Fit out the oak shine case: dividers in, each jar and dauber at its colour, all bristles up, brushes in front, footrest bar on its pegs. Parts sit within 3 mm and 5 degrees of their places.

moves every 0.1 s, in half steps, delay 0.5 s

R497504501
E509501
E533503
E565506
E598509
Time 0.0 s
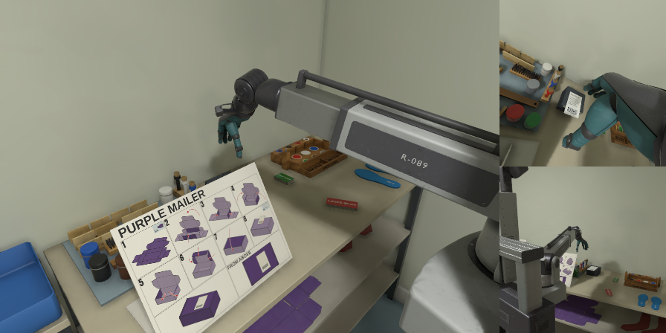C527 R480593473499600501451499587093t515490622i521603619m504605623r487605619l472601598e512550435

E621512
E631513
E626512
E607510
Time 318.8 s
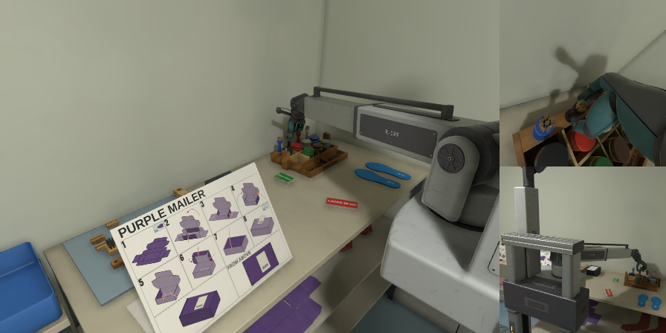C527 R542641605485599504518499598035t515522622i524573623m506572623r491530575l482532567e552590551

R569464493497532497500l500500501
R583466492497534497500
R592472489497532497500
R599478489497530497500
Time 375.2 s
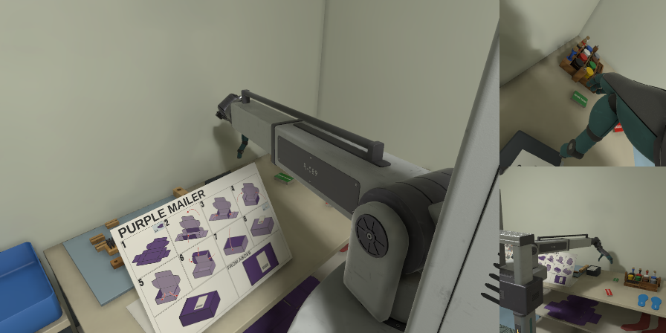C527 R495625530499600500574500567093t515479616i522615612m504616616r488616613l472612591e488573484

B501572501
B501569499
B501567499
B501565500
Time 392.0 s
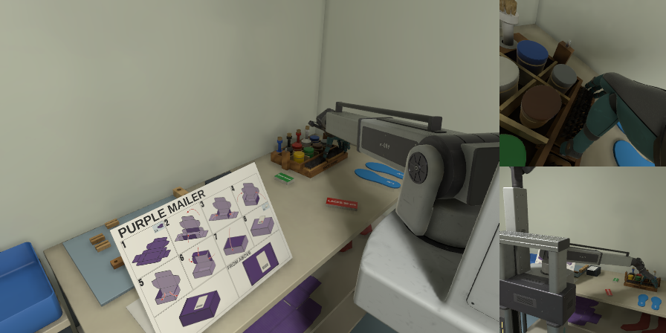C527 R591654589498600507574497567093t516480617i521612615m504611619r488606618l472602598e572601539

R500444496
R504426491
R507416483
R510412476500510500500
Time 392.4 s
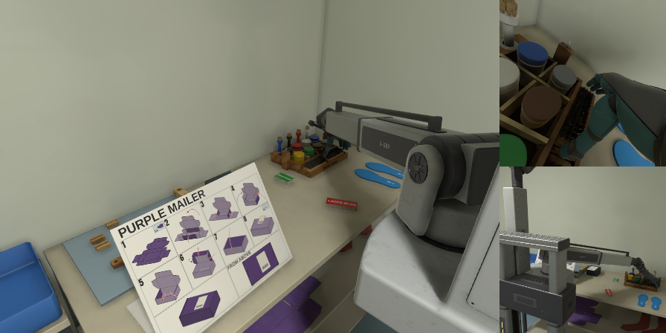C527 R591653589498600507574497567093t515479616i521615612m504616616r488616613l472611592e572599539

R515410470500524500500
R519412465500530500500
R522414459500532500500
R524418454500532500500
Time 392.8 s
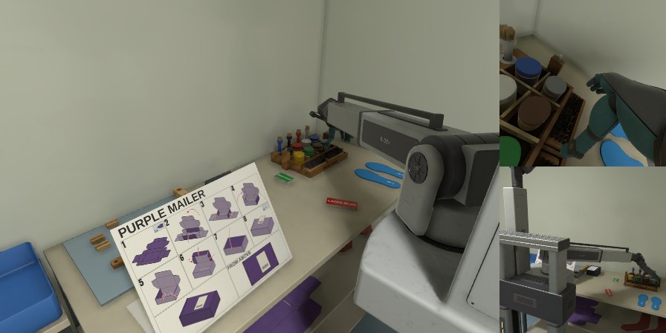C527 R592638587498600507574497567093t515479616i521615612m504616616r488617613l472612591e573585537

R527422451498532499500
R529424447498532499500
R530424445500530500500
R530424445500528500500
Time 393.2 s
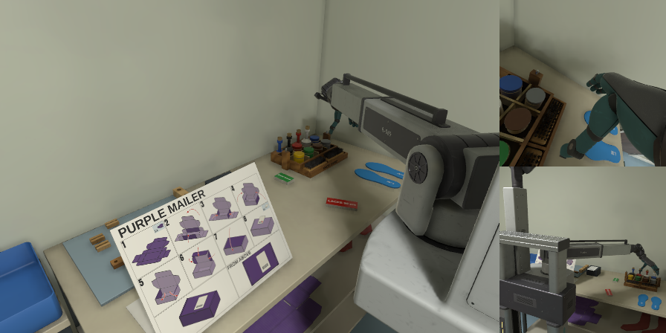C527 R596621581499600508583497555093t515479616i521615612m504616616r488617613l472612591e573571533

R530428445498528499500
R529436447498528499500
R527446453500530500500
R519464465500528500500
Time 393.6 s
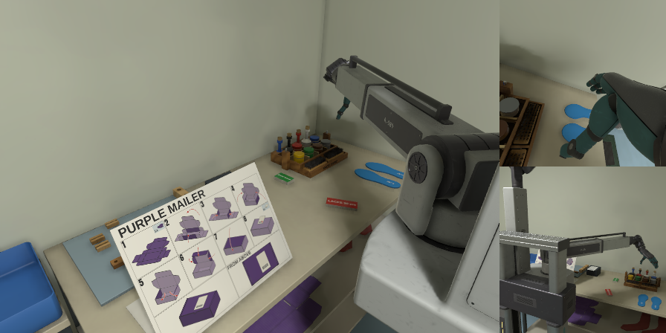C527 R603600569500600508595497531093t515479616i521615612m504616616r488617613l472612591e576552526

R510484476498524499500
R504500486498516499500
R501510494
R499510497500502500500
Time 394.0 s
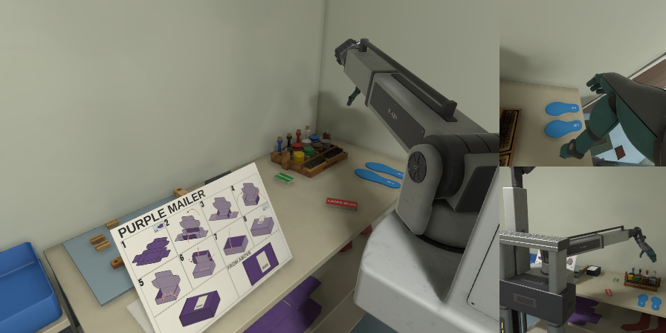C527 R610586558501600508599498513093t515479616i521615612m504616616r488617613l472612591e579541521

hold
hold
hold
B500503500
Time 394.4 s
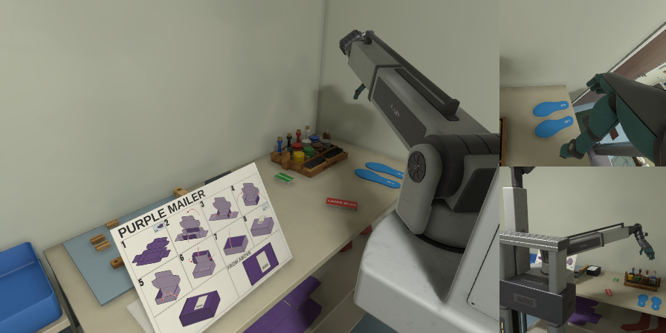C527 R613581552502600508600498495093t515479616i521615612m504616616r488617613l472612591e581537520

B500507500
B500512500
B500518500
B499523500
B499528500
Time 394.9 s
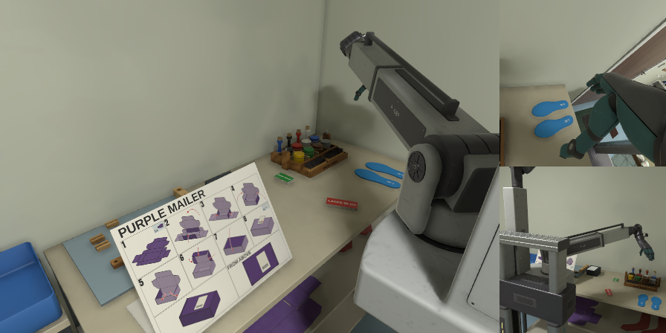C527 R614582551502600508600499494093t515479616i521615612m504616616r488617613l472612591e581538520

B500533500
B500538500
B499542500
B499546500
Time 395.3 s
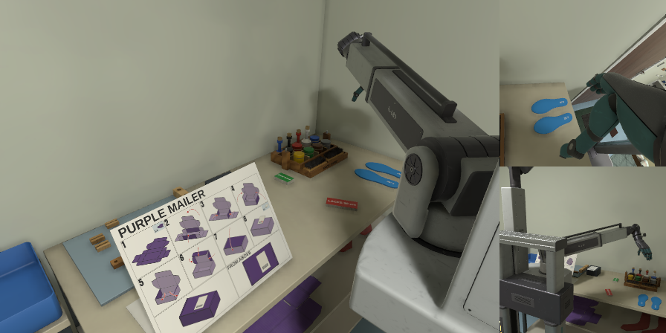C527 R610582548502600508600499495093t515479616i521615612m504616616r488617613l472612591e577538516

B499549500
Ri500500501 B500556497
B499560498
B498561500
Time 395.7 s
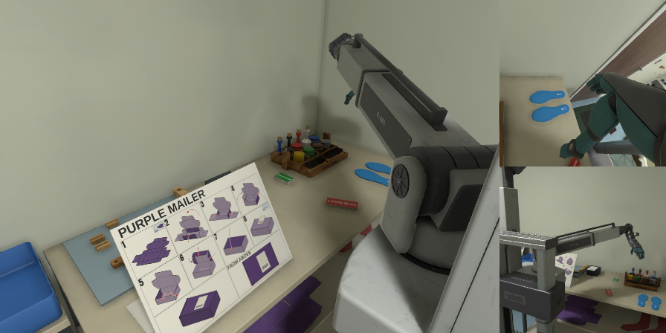C527 R600582538502600508600499495093t515479616i521615612m504616616r488617613l472612591e567538506

B499562501
B499563501
B499566501
B499569500
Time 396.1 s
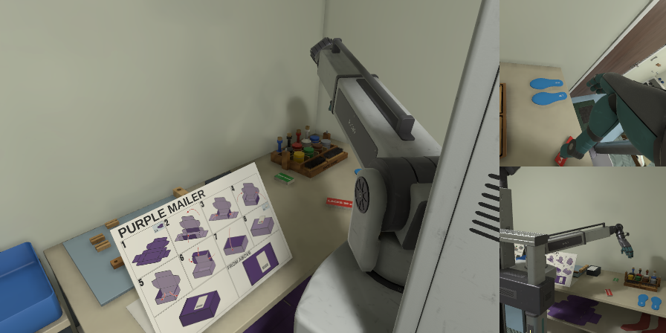C527 R583583525502600507600498495093t515479616i521615612m504616616r488617613l472612591e553537489

B499571500
B498575501
B499572500
B499571500
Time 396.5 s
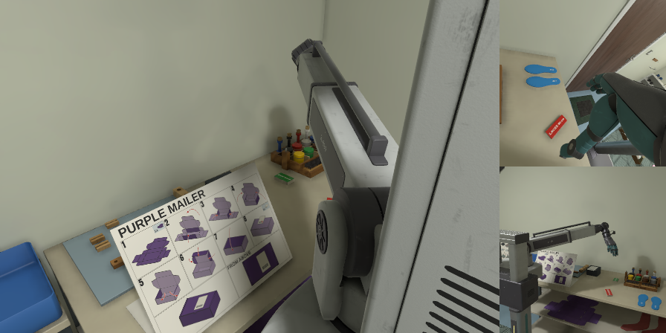C527 R561582501502600508600498494093t515479616i521615613m504616616r488617613l472612591e528537463

B499571500
B499571499
B499570499
B499569500
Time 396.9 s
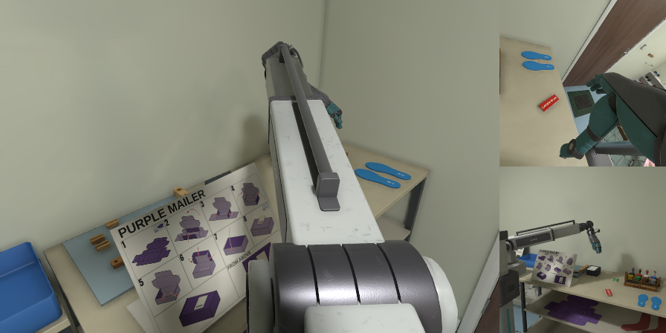C527 R541581480502600508600498495093t515479616i521615613m504616616r488617613l472612591e512539450

B499568500
B499566500
B499563500
B499561500
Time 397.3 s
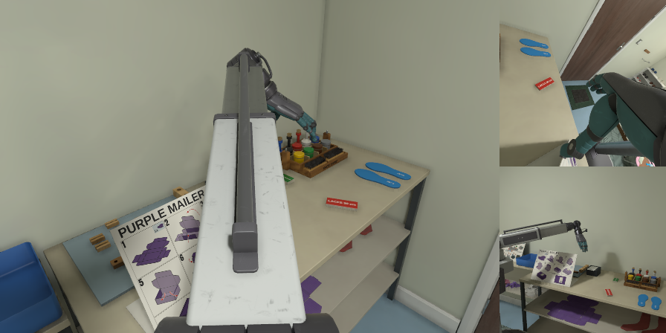C527 R518582459502600508600498494093t515479616i521615613m504616616r488617613l472612591e489539428

B499558500
B499555500
B499551499
B499547499
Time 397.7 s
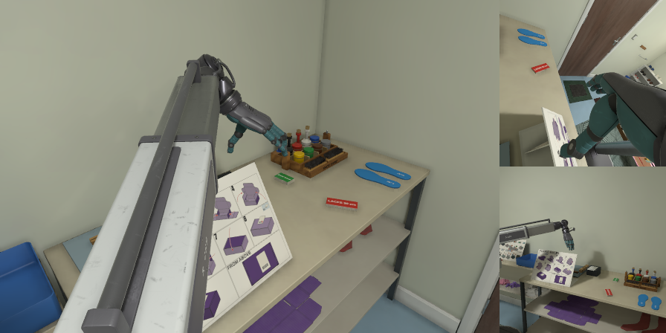C527 R496582437502600508600498494093t515479616i521615613m504616616r488617613l472612591e468539407

B499543500
B499538500
B499534500
B500529500
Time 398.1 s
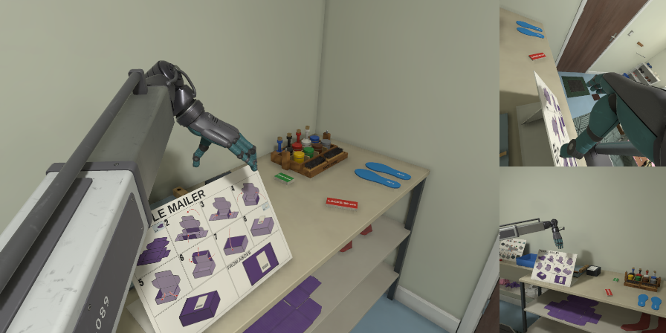C527 R478582419502600508600498494093t515479616i521615613m504616616r488617613l472612591e449539389

B500524500
B500519500
B500514500
B500509500
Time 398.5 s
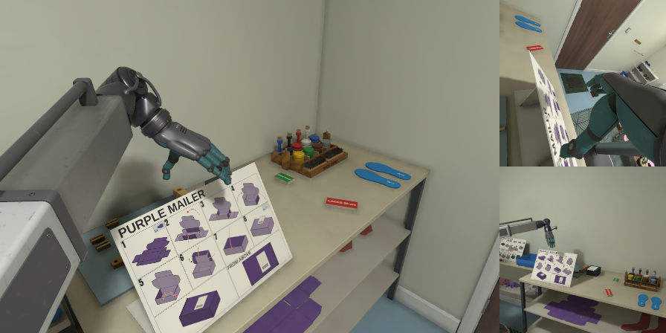C527 R464582406502600508600498494093t515479616i521615613m504616616r488617613l472612591e435539375

hold
B504501500
B514501500
B525502500
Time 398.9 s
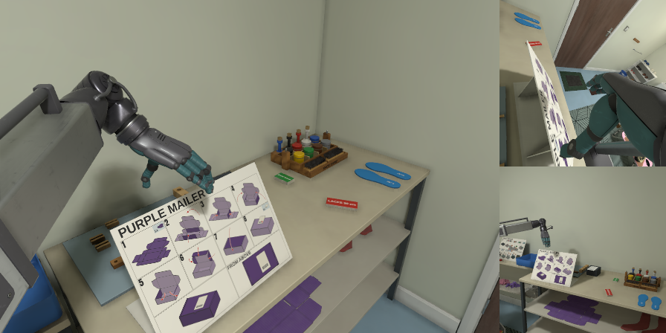C527 R455582397502600508600498494093t515479616i521615613m504616616r488617613l472612591e426539367

B535503500
B543503500
B550503499
B555504499
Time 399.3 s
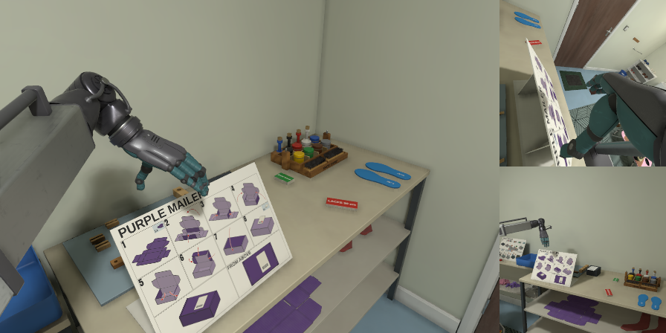C527 R454582397502600508600499494093t515479616i521615613m504616616r488617613l472612591e425539367

B559505500
B561505500
B561505499
B558504499
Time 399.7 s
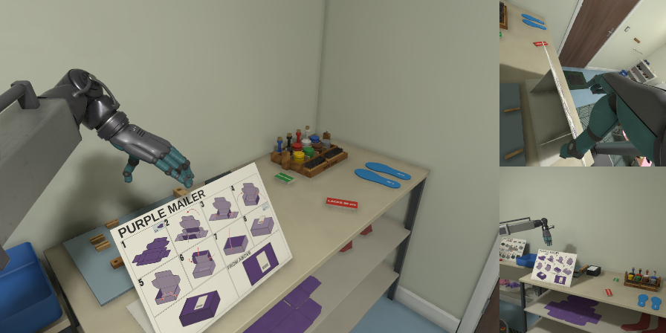C527 R443582407502600508600498494093t515479616i521615613m504616616r488617613l472612591e414539377

B554504500
B548504500
B540503500
B532502500
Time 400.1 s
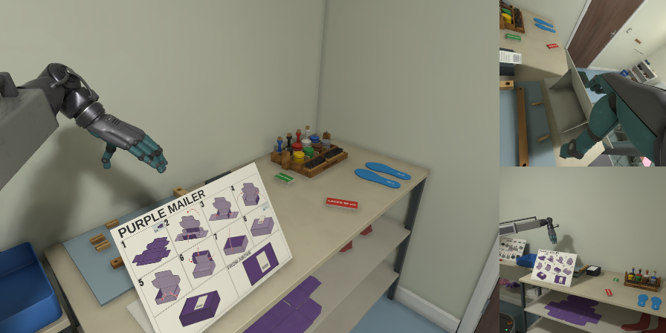C527 R422582427502600508600498494093t515479616i521615613m504616616r488617613l472612591e390539399

B522502500
B511501500
hold
hold
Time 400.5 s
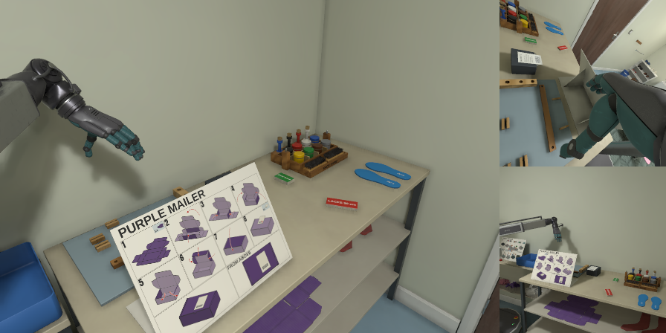C527 R407582441502600508600498494093t515479616i521615613m504616616r488617613l472612591e378539411

hold
hold
hold
Ri500499500
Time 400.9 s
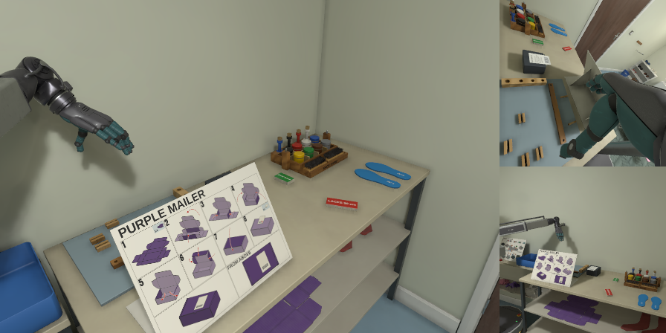C527 R399582448502600508600498494093t515479616i521615613m504616616r488617613l472612591e370539418

Rt500503502i501496502m500499501r499491503l500498502
Rt500507504i502493505m501495504r499465506l500483510
Rt502509505i502491506m502491506r502429487l504449510
Rt501509504m502491505r504430468l508431490
